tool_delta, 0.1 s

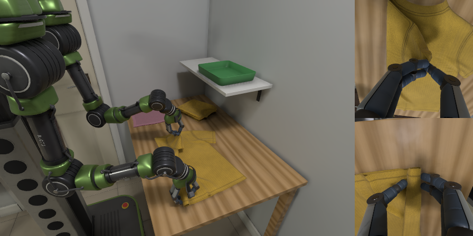R 9 657 464, 0 100 1, -93 0 -37, 27, tips 0 -22 145, 12 22 146, -12 21 146. L -37 592 790, 1 100 0, 88 -1 48, 0, tips 0 26 148, 12 19 133, -12 19 135. Base. Camera 1457, -2 52 85, 100 3 0

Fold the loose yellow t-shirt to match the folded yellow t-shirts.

R500496500500500500493t500504500i500496500m500496500 L500500500t500490498i500507494m500509491
